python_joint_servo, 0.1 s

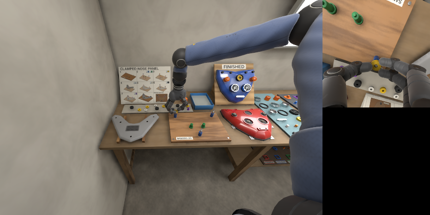R joints 118 38 -122 113 -69 14 63, 710 -219 76, -1 0 -100, -14 99 0, 15, tips 0 -21 159, 15 16 160, -15 16 160. Torso joints 623. Base. Camera 140 -20 599, 76 -13 -64, -17 -99 0
arm.servo_j([2.058, 0.669, -2.137, 1.972, -1.200, 0.251, 1.101])
arm.gripper.move(0.015)
arm.move_thumb(0.000, -0.021, 0.159)
arm.move_index(0.015, 0.016, 0.160)
arm.move_middle(-0.015, 0.016, 0.160)
torso.move(0.623)
base.move(0.000, 0.000, 0.000)

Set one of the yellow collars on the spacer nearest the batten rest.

arm.servo_j([2.049, 0.671, -2.139, 1.972, -1.195, 0.242, 1.100])
arm.gripper.move(0.001)
arm.move_thumb(0.000, -0.016, 0.157)
arm.move_index(0.015, 0.011, 0.158)
arm.move_middle(-0.015, 0.012, 0.158)
